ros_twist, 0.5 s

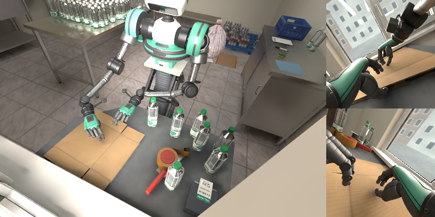R 633 -103 32, 19 40 -90, 61 66 43, 13, tips 16 33 124, 24 61 126, 6 61 125, -10 40 66, -21 39 59. L 507 -81 36, 58 -18 -79, -81 -5 -58, 48, tips 13 -12 124, 23 -75 125, 7 -75 125, -10 -41 66, -21 -39 60. Base. Camera 971 354 792, -66 -22 -72, -40 91 8

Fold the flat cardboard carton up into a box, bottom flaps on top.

right_twist: {linear: {x: 0.000, y: 0.000, z: 0.000}, angular: {x: 0.00, y: 0.00, z: 0.00}}
right_gripper: {position: 0.039}
right_thumb: {thumb_x: -0.001, thumb_y: 0.002, thumb_z: 0.000}
right_index: {index_x: 0.000, index_y: 0.000, index_z: 0.000}
right_middle: {middle_x: 0.000, middle_y: 0.000, middle_z: 0.000}
right_ring: {ring_x: 0.000, ring_y: 0.000, ring_z: 0.000}
right_little: {little_x: 0.000, little_y: 0.000, little_z: 0.000}
left_twist: {linear: {x: 0.026, y: -0.001, z: 0.036}, angular: {x: 0.01, y: 0.15, z: -0.02}}
left_gripper: {position: 0.035}
left_thumb: {thumb_x: 0.003, thumb_y: -0.013, thumb_z: -0.001}
left_index: {index_x: 0.000, index_y: 0.000, index_z: 0.000}
left_middle: {middle_x: 0.000, middle_y: 0.000, middle_z: 0.000}
left_ring: {ring_x: 0.000, ring_y: 0.000, ring_z: 0.000}
left_little: {little_x: 0.000, little_y: 0.000, little_z: 0.000}
cmd_vel: {linear: {x: -0.001, y: 0.000}, angular: {z: 0.000}}
